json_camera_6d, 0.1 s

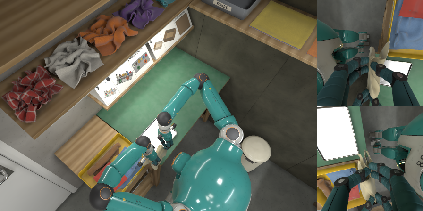R 37 228 1270, 4 69 73, 72 48 -50, 0, tips 0 -7 143, 12 5 145, -12 8 146. L -30 301 1224, 18 54 83, -77 -45 45, 1, tips 0 9 144, 12 -10 145, -12 -9 145. Base. Camera 1422, 1 -51 -86
{"right": {"position": [0.037, 0.228, 1.270], "rotation": [0.692, -0.543, 0.476, 0.721, 0.484, -0.496], "gripper": 0.000, "thumb": [0.000, -0.007, 0.143], "index": [0.012, 0.005, 0.145], "middle": [-0.012, 0.008, 0.146]}, "left": {"position": [-0.030, 0.301, 1.224], "rotation": [-0.614, 0.715, -0.334, -0.769, -0.449, 0.455], "gripper": 0.001, "thumb": [0.000, 0.009, 0.144], "index": [0.012, -0.010, 0.145], "middle": [-0.012, -0.009, 0.145]}, "base": [0.000, 0.000, 0.000]}

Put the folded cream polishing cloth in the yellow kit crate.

{"right": {"position": [0.038, 0.227, 1.271], "rotation": [0.691, -0.544, 0.476, 0.722, 0.485, -0.494], "gripper": 0.000, "thumb": [0.000, 0.007, 0.136], "index": [0.012, -0.004, 0.140], "middle": [-0.012, -0.004, 0.140]}, "left": {"position": [-0.030, 0.301, 1.224], "rotation": [-0.616, 0.713, -0.335, -0.768, -0.450, 0.455], "gripper": 0.000, "thumb": [0.000, -0.005, 0.137], "index": [0.012, 0.002, 0.141], "middle": [-0.012, 0.002, 0.140]}, "base": [-0.002, 0.030, 0.000]}
